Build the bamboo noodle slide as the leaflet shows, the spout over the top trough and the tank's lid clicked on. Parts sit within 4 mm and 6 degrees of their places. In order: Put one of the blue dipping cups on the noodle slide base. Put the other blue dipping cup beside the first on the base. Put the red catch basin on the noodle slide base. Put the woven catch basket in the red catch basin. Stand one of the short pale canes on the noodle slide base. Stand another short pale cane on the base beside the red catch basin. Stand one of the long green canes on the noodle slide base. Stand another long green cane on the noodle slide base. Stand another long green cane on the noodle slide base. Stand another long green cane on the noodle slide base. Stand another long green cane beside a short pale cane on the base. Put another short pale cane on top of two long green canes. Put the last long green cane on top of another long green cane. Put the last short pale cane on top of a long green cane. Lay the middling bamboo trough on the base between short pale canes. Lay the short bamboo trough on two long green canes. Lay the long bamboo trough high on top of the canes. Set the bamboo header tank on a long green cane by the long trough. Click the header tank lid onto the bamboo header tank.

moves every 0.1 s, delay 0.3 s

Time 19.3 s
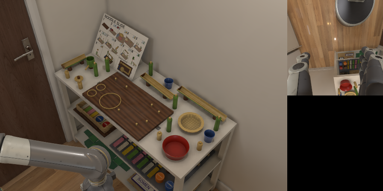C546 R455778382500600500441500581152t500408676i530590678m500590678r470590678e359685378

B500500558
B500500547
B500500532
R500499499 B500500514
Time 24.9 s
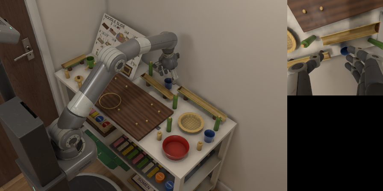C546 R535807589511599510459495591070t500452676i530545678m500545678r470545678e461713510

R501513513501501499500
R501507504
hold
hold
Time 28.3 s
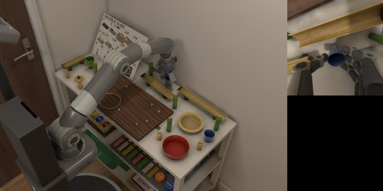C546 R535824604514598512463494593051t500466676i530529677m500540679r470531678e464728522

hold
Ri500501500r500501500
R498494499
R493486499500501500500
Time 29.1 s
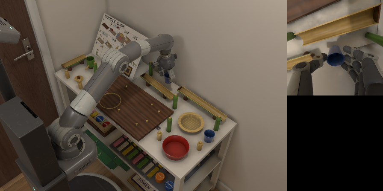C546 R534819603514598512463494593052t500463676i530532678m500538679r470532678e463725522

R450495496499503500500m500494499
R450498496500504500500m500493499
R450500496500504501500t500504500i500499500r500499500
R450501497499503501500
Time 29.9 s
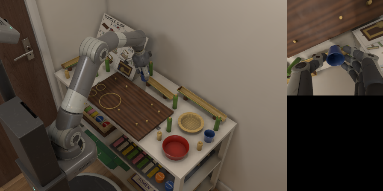C546 R492813601516598510473495596051t500463676i530532678m500537679r470532678e438702515

R450501497500503500500
R450501497500504500500
R450501496499504501500t500504500m500494499
R450502496499503501500t500506499i500499500m500493499r500499500
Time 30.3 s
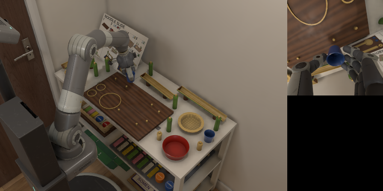C546 R473814600516598509478495597052t500463676i530532678m500538679r470532678e430698513

R451505496500503500500t500507499
R452507497500503500500t500506499
R457510497500503501500t500505499m500494499
R465513498500502501500t500504500
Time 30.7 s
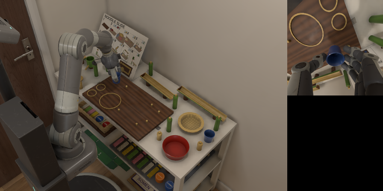C546 R448815599517598508484495599051t500463676i530532678m500537679r470532678e419695511

R476514498t500503500i500501500r500501500
R487512499500501500500t500502500m500495499
R495509499t500502499
Rr500501500
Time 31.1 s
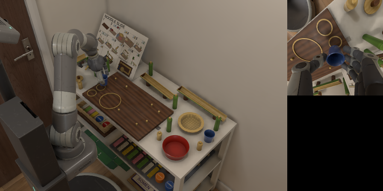C546 R432819598517598508487494599051t500463676i530532678m500538679r470532678e414695512

hold
Rt500503499m500494499
Rt500505499i500499500r500499500
Rt500506499m500493499
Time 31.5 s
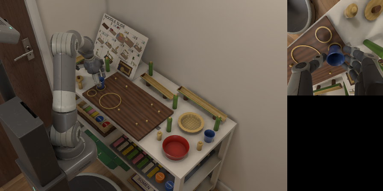C546 R428823598517598507488494599052t500462676i530533678m500537679r470533678e413696514

hold
R500501500
R500503500501500500500t500505499m500494499
R500506500
R500507500t500504500
R500507500t500503500
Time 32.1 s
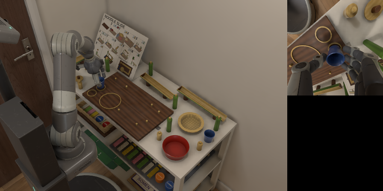C546 R428823598517598508488494599051t500463676i530532678m500537679r470532678e413696514

R500506500i500501500
R500504500m500495499r500501500
R500502500t500503499
hold
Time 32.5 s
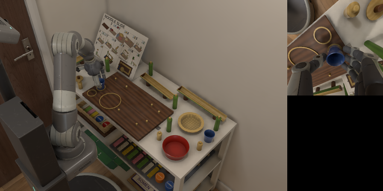C546 R428826598517598508488494599052t500463676i530532678m500537679r470532678e413697515

hold
Rt500501500m500498500
Rt500500501m500500501
Rt500499500i500502500m500502500r500501500
Rt500497500i500503500m500503500r500503500
Rt500496499i500505500m500504499r500505500
Rt500492499i500509500m500507499r500510500
Rt500491499i500511500m500507499r500511500
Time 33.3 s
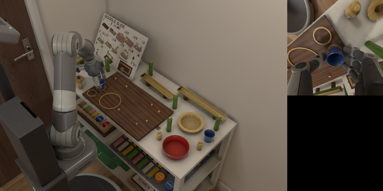C546 R428827598517598508488494599054t500461677i530533678m500539679r470533678e413697516

Rt500493500m500505500r500509500
Rm500502500
hold
R500495500
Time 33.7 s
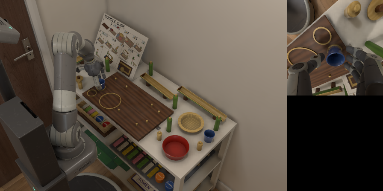C546 R428827598517598508488494599069t500454676i530543678m500546678r470543678e413697516

R501488500
R504481498500501500500
R510475494500504500500
R519474488500507501500
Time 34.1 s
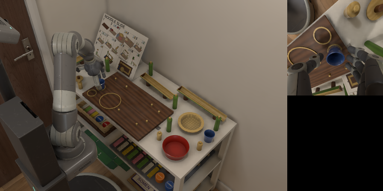C546 R428826598517598508488494599072t500451676i530546678m500547678r470546678e413697515

R530478481500511501500
R539484476500514501500
R543490473500516502500
R544495473500516502500
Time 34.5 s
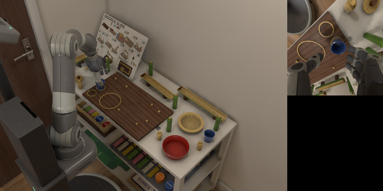C546 R435815594517598508496493600072t500451676i530546678m500547678r470546678e414693509

R545497473499516501500
R545497473499516501500
R545497472500516501500
R544497472500516501500
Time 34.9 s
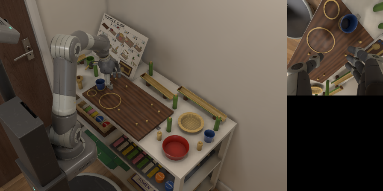C546 R456811581516599503523493597072t500451676i530546678m500547678r470546678e418689500

R544497472500517501500
R545497473500516501500
R545497473501516501500
R544498473501516501500
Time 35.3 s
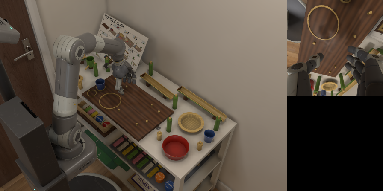C546 R472810570514599500543493590072t500451676i530546678m500547678r470546678e422689497

R544497472500516501500
R545497473500516501500
R545498473501516501500
R544498472501516501500
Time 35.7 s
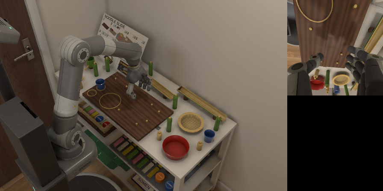C546 R492809557512599498564494576072t500451676i530546678m500547678r470546678e427689495

R544497472501516500500
R545497472501516500500
R545497472501516501500e519509506
R545497472501516500500
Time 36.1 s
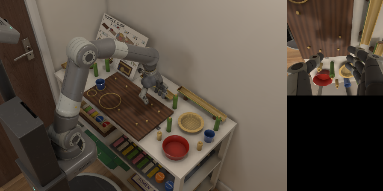C546 R514808543509600497583494556072t500451676i530546678m500547678r470546678e436692495

R544497473501516500500
R544497472501516500500
R544498473502516500500
R544498473502516500500
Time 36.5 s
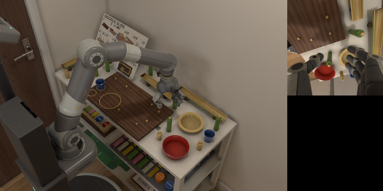C546 R533806530507600496594495533072t500451676i530546678m500547678r470546678e446696497

R544497472501516500500
R545497472501516499500
R545498472502516499500
R544500473502516500500
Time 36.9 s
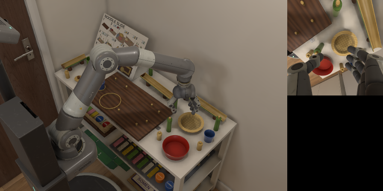C546 R552805518505600497599495509072t500451676i530546678m500547678r470546678e458703497

R544504473501516500500
R539511476501514499500
R531518480501511499500
R521525486501508499500
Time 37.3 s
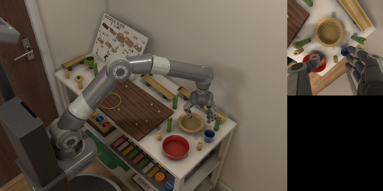C546 R569805507504600498599495487072t500451676i530546678m500547678r470546678e469711496

R510531494
R503530499
R500523500
R500514500500500499500
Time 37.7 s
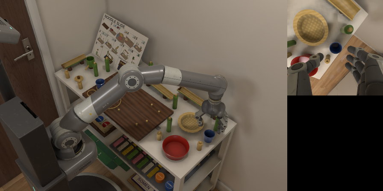C546 R581814499504600498596496472072t500451676i530546678m500547678r470546678e481724493

hold
hold
hold
R500500500
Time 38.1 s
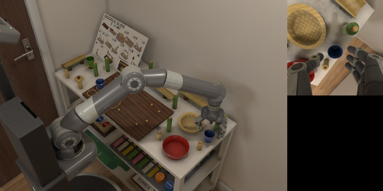C546 R582823499505600498596495472072t500451676i530546678m500547678r470546678e483727494

R500504501
R501511504
R501516504
R501516502
R500513500
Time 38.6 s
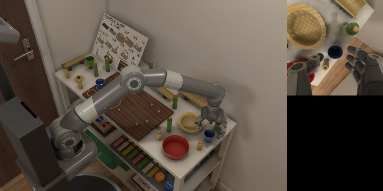C546 R582823499505600498596495472072t500451676i530546678m500547678r470546678e483727494

R500511500
R500508500
hold
hold
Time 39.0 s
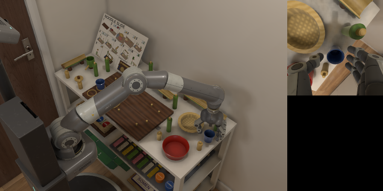C546 R582830500505600498596495472072t500451676i530546678m500547678r470546678e485730495

hold
hold
Rt500504500i500496500m500496500r500496500
Rt500512500i500488500m500488500r500488500
Rt500512500i500488500m500488500r500488500
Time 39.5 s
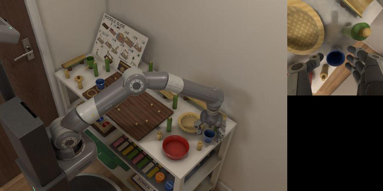C546 R582832500505600498596495472072t500451676i530546678m500547678r470546678e485731495

Rt500503500i500499500m500498500r500499500
Rt500509498i500497499m500496499r500496499
Rt500517496i500492498m500491498r500492498
Rt500520495i500489498m500489498r500489498
R500495500t500515496m500488498
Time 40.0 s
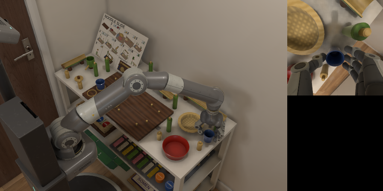C546 R582832500505600498596495472054t500461676i530536678m500537679r470537678e485731495

R500490500t500511498i500495500r500495500
R500483500t500506499i500498501m500487498r500499501
R499480500t500504500i500501501m500489499r500502501
R500480500t500502500i500503501m500490499r500503501
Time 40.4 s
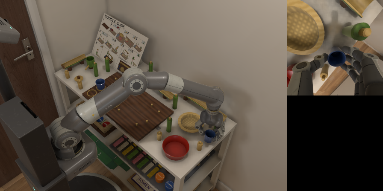C546 R582831500505600498596495472050t500468675i530528676m500541679r470528676e485730495

R500484500t500501500i500504501m500491499r500503501
R500492500t500501500r500503501
Rt500501500m500493499
Rt500501500i500502500r500502500
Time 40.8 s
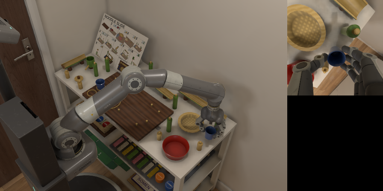C546 R582823500505600498596494472051t500466676i530528677m500540679r470529677e483728494

hold
R500497500t500501500m500495499
R500487500r500501500
R499476500
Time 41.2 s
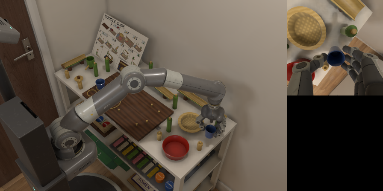C546 R582822500505600498596495472051t500464676i530531678m500538679r470532678e483727494

R498468501
R495465503500501500500t500502499
R484470509500502500500
R472477514500502500500
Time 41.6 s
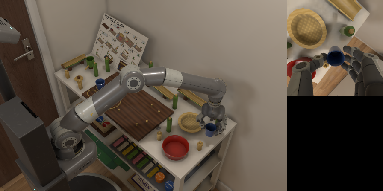C546 R582814500505600498596495472052t500463677i530532678m500538679r470533678e481724493

R461484519500503500500m500495499
R455490522500504501500t500504499i500499500m500494499r500499500
R452495524500504501500t500505499
R452499524499504501500
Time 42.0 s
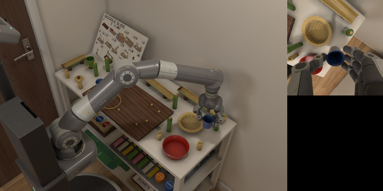C546 R573803505506600499595494469052t500463676i530533678m500538679r470533678e470713496

R451501523499505501500
R452502524500505501500t500504499
R452502524500504500500
R452502524500504500500t500503499m500495499
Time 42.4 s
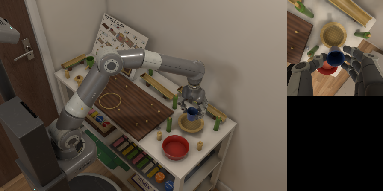C546 R552801515505600498593494463051t500463676i530532678m500537679r470532678e454701499

R451502524500504501500
R452502524500504501500
R452502524500504501500
R452501524500504501500t500504500m500494499
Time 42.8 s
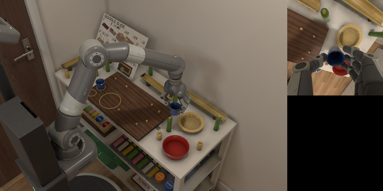C546 R534802525506600498590494458051t500463676i530532678m500537679r470532678e443695498

R452501524500505501500
R452502523500505501500
R452502523500504501500t500504499
R452502524500504501500m500495499
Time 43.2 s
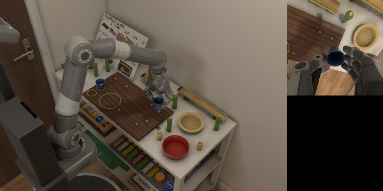C546 R513803536505600498588494452051t500463676i530532678m500537679r470532678e431690496

R452502524500504500500t500503499r500501500
R452502524500504500500i500501500
R452502524500504501500t500502500
R452502523500504501500e485499502
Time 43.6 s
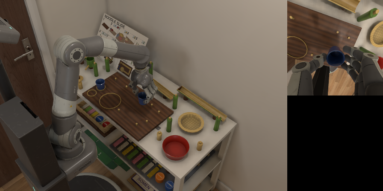C546 R492804547505600497584494446051t500463676i530532678m500538679r470532678e422687493

R452502524500504501500t500504499
R452502524500504501500i500499500r500499500
R453502524500504500500
R453502524500504500500m500494499
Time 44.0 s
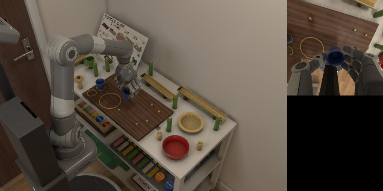C546 R468805559505600497580494440052t500462676i530532678m500537679r470533678e413686493

R452502524500504501500
R452503523500504501500
R452505523501504501500
R453507523501504500500m500495499
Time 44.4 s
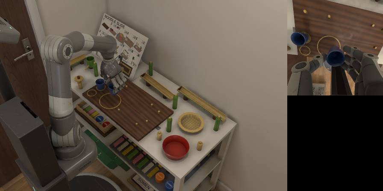C546 R447806570505600496576494435051t500463676i530532678m500537679r470532678e409687496

R456513522500504500500
R460519520500504501500
R472524514t500503500
R484526508501501500500
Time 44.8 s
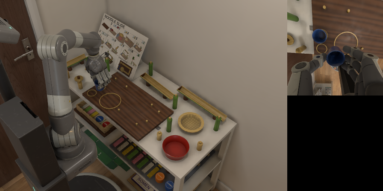C546 R429808579504600496572494431051t500463676i530532678m500537679r470532678e404689500

R494523503
R498516500
R501507499t500503499i500501500r500501500
R501502499
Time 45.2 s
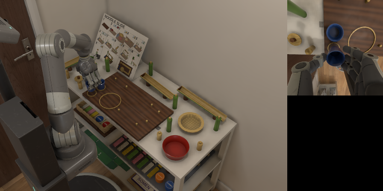C546 R416820586504600495569494428051t500463676i530532678m500537678r470532678e399694510

hold
hold
Rt500504499
Ri500499500m500494499r500499500
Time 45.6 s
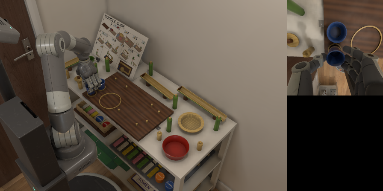C546 R416823586504600496569495428051t500463676i530532678m500537678r470532678e399694511

R501501500t500505499
R502503501499500501500
R502505501
R502506501t500504499
R500506500
R500506500m500495499
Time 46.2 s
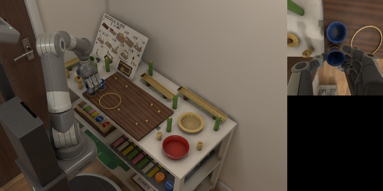C546 R416823586503600496569495428051t500463676i530532678m500538678r470532678e399695512

R500505500t500503500
hold
hold
hold
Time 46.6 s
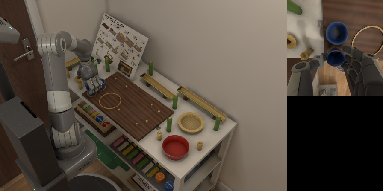C546 R416826587503600495569494428051t500463676i530532678m500538678r470532678e400696514

Rt500502500m500496500
Rt500501500m500499500
Rt500499500i500501500m500501500r500501500
Rt500498500i500503500m500502500r500503500
Rt500496500i500504500m500503500r500504500
Rt500495500i500505500m500504500r500505500
Rt500491500i500512500m500509500r500512500
Rm500505500r500510500
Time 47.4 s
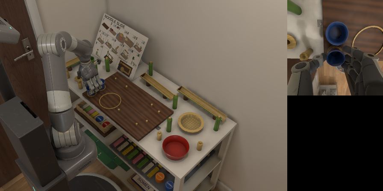C546 R416827587503600495569495428055t500462676i530533678m500539679r470533678e399696514

hold
hold
R500499500
R500494500m500500499
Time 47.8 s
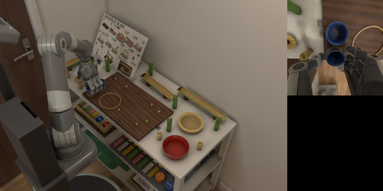C546 R416827587503600495569495428069t500454676i530544678m500546679r470544678e399696514

R500488500
R500482499
R500480499
R501486500
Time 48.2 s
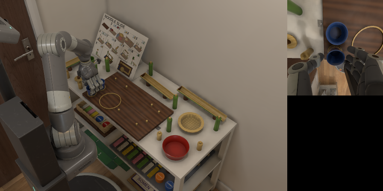C546 R416825587503600495569495428070t500453676i530545678m500546678r470545678e400696514

hold
hold
hold
R505492495t500496499i500504500m500504500r500504500
